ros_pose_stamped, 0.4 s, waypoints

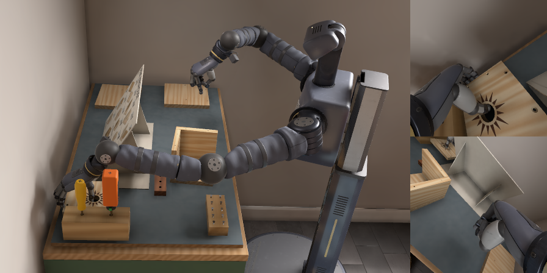R 491 -7 208, 0 0 -100, 82 57 0, 0, tips 21 44 81, 18 45 124, 6 44 74, -10 40 66, -22 39 60. L 710 561 53, -1 0 -100, -94 -34 1, 67, tips 16 -5 124, 21 -87 125, 4 -87 125, -13 -87 122, -28 -83 109. Base. Camera 60 1582 1093, 20 -81 -55, -95 -29 8
right_pose: {position: {x: 0.4910, y: -0.0075, z: 0.2078}, orientation: {x: -0.462, y: -0.887, z: 0.001, w: 0.000}}
right_gripper: {position: 0.0000}
right_thumb: {thumb_x: 0.0208, thumb_y: 0.0437, thumb_z: 0.0805}
right_index: {index_x: 0.0177, index_y: 0.0452, index_z: 0.1236}
right_middle: {middle_x: 0.0059, middle_y: 0.0437, middle_z: 0.0744}
right_ring: {ring_x: -0.0101, ring_y: 0.0397, ring_z: 0.0663}
right_little: {little_x: -0.0219, little_y: 0.0392, little_z: 0.0598}
left_pose: {position: {x: 0.7097, y: 0.5614, z: 0.0528}, orientation: {x: 0.820, y: -0.573, z: -0.003, w: 0.002}}
left_gripper: {position: 0.0668}
left_thumb: {thumb_x: 0.0159, thumb_y: -0.0052, thumb_z: 0.1244}
left_index: {index_x: 0.0206, index_y: -0.0869, index_z: 0.1254}
left_middle: {middle_x: 0.0038, middle_y: -0.0871, middle_z: 0.1250}
left_ring: {ring_x: -0.0130, ring_y: -0.0872, ring_z: 0.1218}
left_little: {little_x: -0.0280, little_y: -0.0827, little_z: 0.1092}
base: {forward: 0.0000, left: 0.0000, turn_left: 0.000}

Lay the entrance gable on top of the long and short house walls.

right_pose: {position: {x: 0.4907, y: -0.0080, z: 0.2080}, orientation: {x: -0.462, y: -0.887, z: 0.001, w: 0.000}}
right_gripper: {position: 0.0003}
right_thumb: {thumb_x: 0.0209, thumb_y: 0.0443, thumb_z: 0.0806}
right_index: {index_x: 0.0174, index_y: 0.0465, index_z: 0.1241}
right_middle: {middle_x: 0.0059, middle_y: 0.0437, middle_z: 0.0743}
right_ring: {ring_x: -0.0101, ring_y: 0.0397, ring_z: 0.0662}
right_little: {little_x: -0.0223, little_y: 0.0384, little_z: 0.0605}
left_pose: {position: {x: 0.7072, y: 0.5614, z: 0.1078}, orientation: {x: 0.820, y: -0.573, z: -0.003, w: 0.002}}
left_gripper: {position: 0.0521}
left_thumb: {thumb_x: 0.0149, thumb_y: -0.0332, thumb_z: 0.1214}
left_index: {index_x: 0.0202, index_y: -0.0713, index_z: 0.1243}
left_middle: {middle_x: 0.0042, middle_y: -0.0776, middle_z: 0.1239}
left_ring: {ring_x: -0.0123, ring_y: -0.0843, ring_z: 0.1217}
